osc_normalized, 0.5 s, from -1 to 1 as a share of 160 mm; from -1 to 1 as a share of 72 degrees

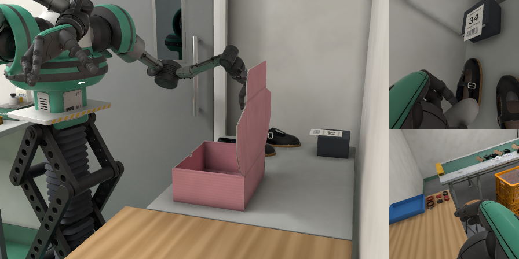R 425 -377 418, 72 -30 -62, -35 -94 5, 96, tips 15 -12 123, 21 106 124, 4 106 125, -13 107 122, -28 104 102. L 428 479 179, -24 18 -95, -62 -79 1, 20, tips 14 -22 125, 15 -69 126, 7 -45 63, -10 -43 56, -22 -42 51. Base. Camera 1083 -966 531, -51 82 -27, 85 52 -1

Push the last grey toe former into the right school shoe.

[0.000, 0.000, 0.000, 0.000, 0.000, 0.000, -1.00, 0.000, 0.000, 0.000, 0.000, 0.000, 0.000, 0.000, 0.000, 0.000, 0.000, 0.000, 0.000, 0.000, 0.000, 0.000, -0.075, 0.575, -0.214, 0.012, 0.023, 0.502, 0.91, 0.000, 0.000, 0.000, 0.000, 0.000, 0.000, 0.000, 0.000, 0.000, 0.000, 0.000, 0.000, 0.000, 0.000, 0.000, 0.000, 0.000, 0.000]
